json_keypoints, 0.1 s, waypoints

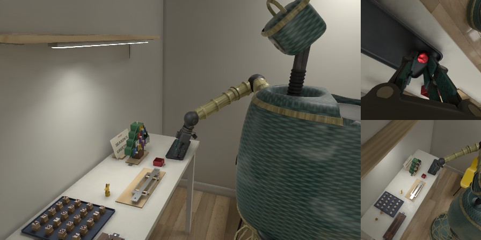R 596 -364 35, 27 15 -95, -51 86 -1, 25. Base. Camera 106 846 722, 35 -87 -34, -92 -38 3
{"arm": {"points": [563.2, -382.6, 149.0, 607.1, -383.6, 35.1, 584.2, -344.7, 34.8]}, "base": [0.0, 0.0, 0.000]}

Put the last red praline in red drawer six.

{"arm": {"points": [569.7, -374.0, 190.9, 612.7, -373.6, 76.8, 590.7, -336.7, 76.7]}}
